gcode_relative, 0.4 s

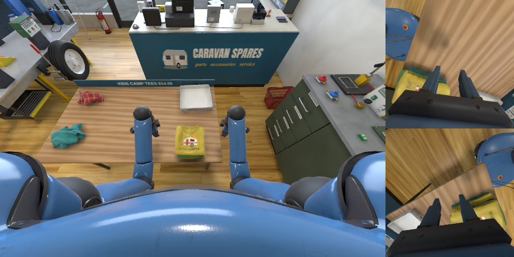R 477 -198 177, 14 1 -99, -93 34 -13, 45. L 476 226 177, 14 1 -99, 93 34 13, 45. Base. Head 0 60. Camera 97 -2 870, 50 0 -87, 0 -100 0

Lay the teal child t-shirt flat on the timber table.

M100 (base) 2.1 53.5 0.0
